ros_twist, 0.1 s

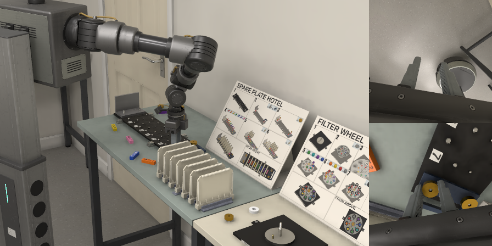R 324 -422 45, 1 0 -100, 97 25 0, 27. L 448 630 164, 0 0 -100, 24 -97 0, 36. Base. Camera -1294 -1650 947, 75 55 -37, 59 -81 0

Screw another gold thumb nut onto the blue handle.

right_twist: {linear: {x: 0.000, y: 0.000, z: 0.000}, angular: {x: 0.00, y: 0.00, z: 0.00}}
right_gripper: {position: 0.046}
left_twist: {linear: {x: 0.000, y: 0.000, z: 0.000}, angular: {x: 0.00, y: 0.00, z: 0.00}}
left_gripper: {position: 0.036}
cmd_vel: {linear: {x: 0.000, y: 0.000}, angular: {z: 0.00}}
